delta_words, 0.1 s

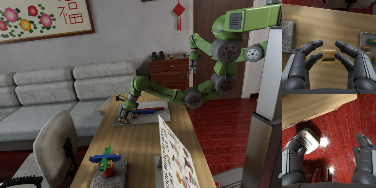R 396 456 1431, -4 100 0, 34 2 94, 126, tips 18 -74 147, 18 74 147, -18 74 147, -18 -74 147. L -175 543 889, -50 86 0, -3 -2 100, 28, tips 18 22 147, 18 -22 147, -18 -23 147, -18 23 147. Base. Camera 705, -5 40 91, 99 12 0

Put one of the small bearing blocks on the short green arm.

R right 0 L left 21 up 12 near 58 tipnear 1 cw 1 tipright 2 open 1t500501500i500500500m500506499r500494498 B500500500
